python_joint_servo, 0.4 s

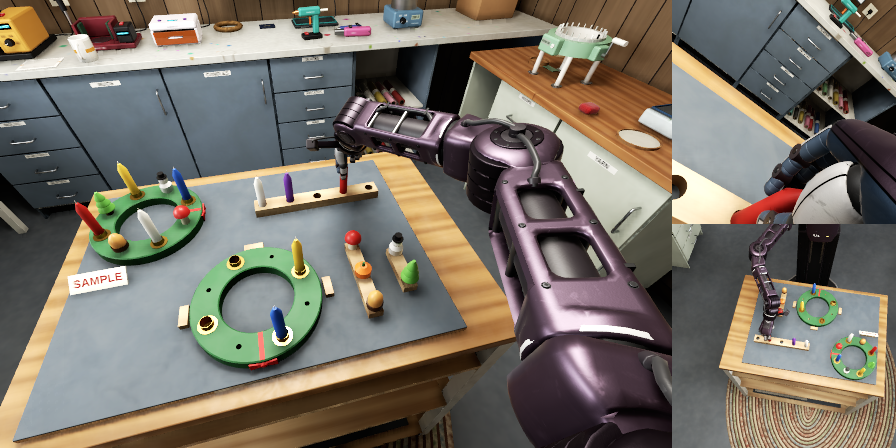R joints 90 35 -102 62 66 -54 55, 681 -242 958, 0 -1 -100, 96 -27 0, 11, tips 13 26 104, 20 49 105, 6 51 106, -8 33 53, -17 33 48. Torso joints 674. Base. Head -20 46. Camera 128 -30 1400, 65 -23 -72, -33 -94 0
arm.servo_j([1.572, 0.607, -1.787, 1.082, 1.144, -0.941, 0.952])
arm.gripper.move(0.011)
arm.move_thumb(0.013, 0.026, 0.104)
arm.move_index(0.020, 0.049, 0.105)
arm.move_middle(0.006, 0.051, 0.106)
arm.move_ring(-0.008, 0.033, 0.053)
arm.move_little(-0.017, 0.033, 0.048)
torso.move(0.674)
base.move(0.000, 0.000, 0.000)
head.move(-0.341, 0.803)

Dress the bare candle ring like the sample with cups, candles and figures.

arm.servo_j([1.676, 0.633, -1.776, 1.207, 1.190, -1.031, 0.929])
arm.gripper.move(0.000)
arm.move_thumb(0.014, 0.036, 0.101)
arm.move_index(0.019, 0.044, 0.104)
arm.move_middle(0.005, 0.045, 0.102)
arm.move_ring(-0.008, 0.034, 0.050)
arm.move_little(-0.017, 0.033, 0.045)
torso.move(0.678)
